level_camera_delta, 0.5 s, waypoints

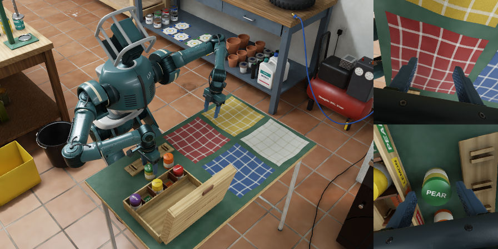R -170 1264 1174, 0 100 1, -68 -1 73, 66. L 120 1211 1500, -15 98 -15, 68 0 -73, 60. Base. Camera 1333, 0 65 76, 100 0 0

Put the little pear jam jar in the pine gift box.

R500501500501500499462 L500500500500500500500 B500500500
